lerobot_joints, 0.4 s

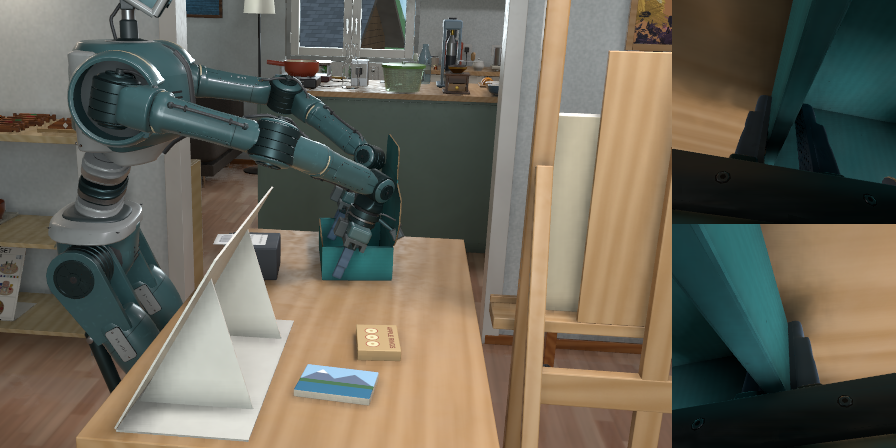R joints 78 11 -109 54 -72 83 -142, 480 -96 22, -38 -1 -93, 3 -100 0, 9. L joints 83 17 -114 60 115 -82 38, 473 127 42, -42 -2 -91, 2 -100 2, 23. Torso joints 409. Base. Camera 414 -1686 590, 4 96 -28, 100 -3 2
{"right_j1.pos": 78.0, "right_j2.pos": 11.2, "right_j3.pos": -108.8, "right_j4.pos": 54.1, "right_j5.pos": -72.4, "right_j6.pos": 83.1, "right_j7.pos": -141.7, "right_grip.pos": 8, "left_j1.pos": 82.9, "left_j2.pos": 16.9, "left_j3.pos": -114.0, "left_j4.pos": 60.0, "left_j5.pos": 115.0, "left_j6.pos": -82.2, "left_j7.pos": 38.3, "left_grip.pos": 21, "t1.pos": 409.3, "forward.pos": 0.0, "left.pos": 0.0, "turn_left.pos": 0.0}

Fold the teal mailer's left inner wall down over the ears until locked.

{"right_j1.pos": 76.4, "right_j2.pos": 9.3, "right_j3.pos": -108.8, "right_j4.pos": 49.7, "right_j5.pos": -70.9, "right_j6.pos": 85.7, "right_j7.pos": -144.4, "right_grip.pos": 7, "left_j1.pos": 83.0, "left_j2.pos": 17.3, "left_j3.pos": -114.0, "left_j4.pos": 60.3, "left_j5.pos": 114.8, "left_j6.pos": -82.6, "left_j7.pos": 38.5, "left_grip.pos": 10, "t1.pos": 408.6, "forward.pos": 0.0, "left.pos": 0.1, "turn_left.pos": 0.0}
